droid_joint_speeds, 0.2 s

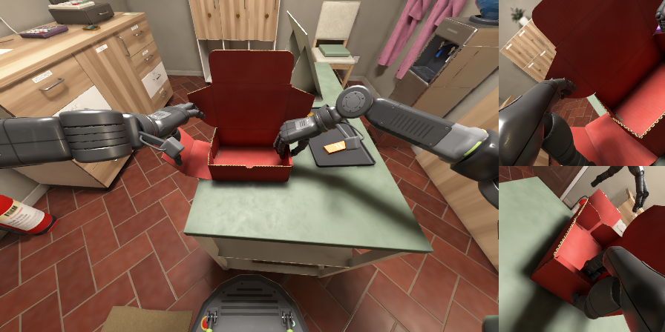R joints 97 47 -85 96 115 -57 -50, 523 -110 51, 10 11 -99, 2 99 12, 5, tips 15 33 123, 23 53 125, 6 53 125, -10 41 60, -21 39 56. L joints 133 58 -119 132 45 -51 76, 510 163 128, 33 -9 -94, -89 30 -34, 96, tips 15 27 114, 21 -120 116, 4 -120 116, -12 -121 113, -29 -117 92. Torso joints 169. Base. Head 0 41. Camera 168 1 442, 62 0 -78, 1 -100 0

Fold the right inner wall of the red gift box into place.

[0.00, 0.00, 0.00, 0.00, 0.00, 0.00, 0.00, 1.00, 0.000, 0.000, 0.000, 0.000, 0.000, 0.000, 0.000, 0.000, 0.000, 0.001, 0.006, -0.010, 0.000, 0.000, 0.000, 0.35, 0.45, -0.37, -0.30, 0.90, 0.90, -1.67, 0.00, 0.000, 0.000, 0.000, 0.000, 0.000, 0.000, 0.000, 0.000, 0.000, 0.000, 0.000, 0.000, 0.000, 0.000, 0.000, 0.000, 0.000, 0.000, 0.00, 0.00, 0.00]
